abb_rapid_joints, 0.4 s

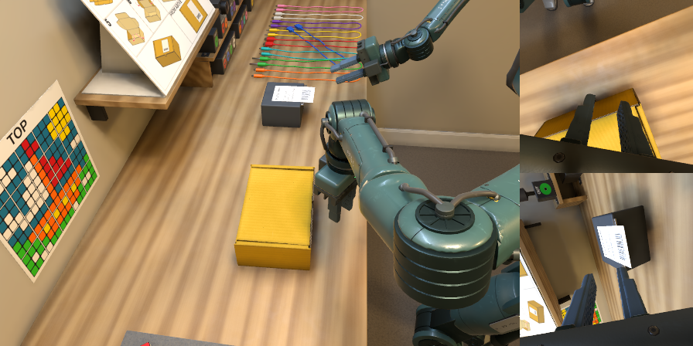R joints 87 59 -123 118 -13 -44 17, 530 -219 928, 87 22 -44, -43 -11 -90, 26. L joints 94 60 -107 121 85 -77 43, 380 237 932, 1 -1 -100, 32 95 -1, 28. Torso joints 422. Base. Camera 253 774 1553, 34 -63 -69, -90 -42 -6
T_ROB_R: MoveAbsJ [86.7,59.4,-122.9,117.7,-12.6,-44.0,17.1], vmax, fine, tool0;
T_ROB_R: g_MoveTo 26.3;
T_ROB_L: MoveAbsJ [94.4,60.0,-106.7,121.3,85.2,-77.0,42.7], vmax, fine, tool0;
T_ROB_L: g_MoveTo 28.0;
Set_torso [422.3];
Set_base [0.0,0.0,0.0];

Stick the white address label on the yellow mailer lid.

T_ROB_R: MoveAbsJ [67.0,54.5,-114.8,103.3,-46.2,-46.5,38.8], vmax, fine, tool0;
T_ROB_L: MoveAbsJ [94.6,60.1,-105.0,112.6,88.2,-77.3,16.0], vmax, fine, tool0;
